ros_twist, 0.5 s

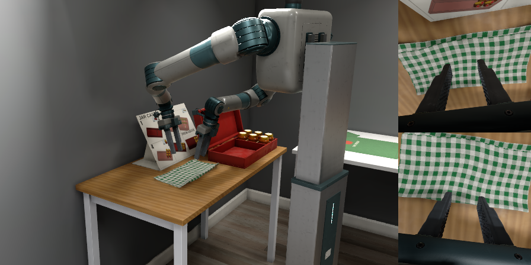R 464 65 108, 28 5 -96, 18 -98 0, 45. L 601 91 107, -30 -5 -95, 18 -98 0, 46. Base. Camera -736 1334 700, 66 -70 -26, -72 -69 1

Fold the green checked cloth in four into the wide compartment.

right_twist: {linear: {x: 0.003, y: -0.001, z: -0.124}, angular: {x: 0.00, y: 0.00, z: 0.00}}
right_gripper: {position: 0.045}
left_twist: {linear: {x: 0.005, y: 0.000, z: -0.123}, angular: {x: 0.00, y: 0.00, z: 0.00}}
left_gripper: {position: 0.046}
cmd_vel: {linear: {x: 0.000, y: 0.000}, angular: {z: 0.000}}
